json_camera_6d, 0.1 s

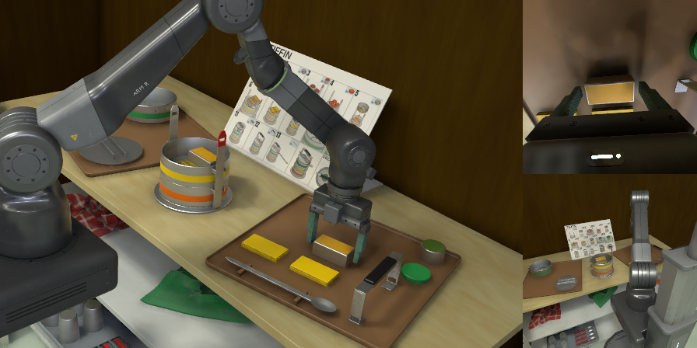R 150 149 1416, -10 88 46, 82 33 -47, 98. Base. Camera 1552, 10 -88 -46
{"arm": {"position": [0.150, 0.149, 1.416], "rotation": [0.567, -0.330, 0.755, 0.818, 0.333, -0.468], "gripper": 0.098}, "base": [0.000, 0.000, 0.000]}

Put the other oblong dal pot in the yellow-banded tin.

{"arm": {"position": [0.150, 0.148, 1.416], "rotation": [0.567, -0.330, 0.755, 0.818, 0.333, -0.468], "gripper": 0.066}, "base": [0.000, 0.000, 0.000]}
